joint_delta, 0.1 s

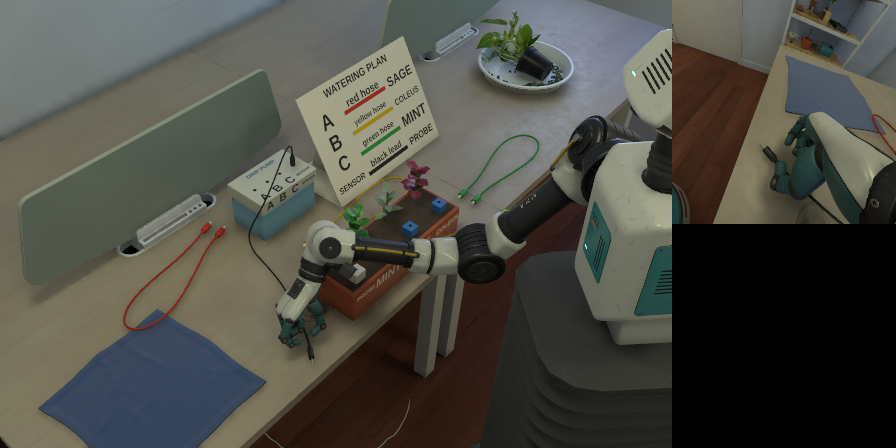R joints 29 6 74 39 -78 -29, 553 -167 27, -17 25 -95, 84 55 0, 15, tips 17 26 107, 17 68 108, 7 44 74, -10 40 66, -21 39 60. Torso joints 353. Base. Camera 539 855 1296, -4 -74 -68, -100 5 0

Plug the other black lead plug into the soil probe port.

R486486494489519492501t500499500i500501500m500500500r500500500l500500500 B500500500
